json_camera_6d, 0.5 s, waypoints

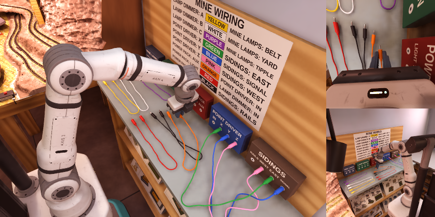R 66 20 966, -7 52 85, 84 -43 33, 11. Camera 727, -2 -72 -69
{"arm": {"position": [0.066, 0.020, 0.966], "rotation": [-0.541, -0.734, 0.410, 0.838, -0.431, 0.334], "gripper": 0.011}}

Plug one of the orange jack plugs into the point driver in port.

{"arm": {"position": [0.073, -0.006, 0.904], "rotation": [-0.261, -0.829, 0.495, 0.965, -0.223, 0.136], "gripper": 0.000}}
